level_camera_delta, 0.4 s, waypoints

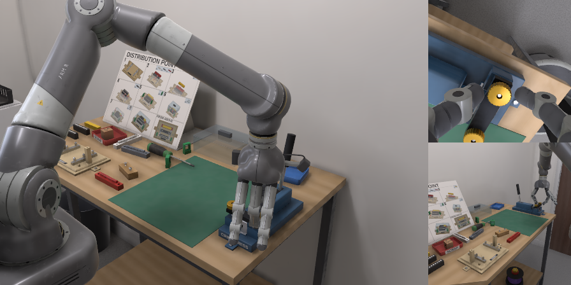R 103 554 807, 0 100 0, -28 0 -96, 35, tips 0 -30 175, 30 121 160, 0 28 178, -30 116 164. Camera 637, 0 42 91, 100 0 0

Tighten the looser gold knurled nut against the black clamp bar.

R501499500500483500474t500507500i500503498m500491500r500508493
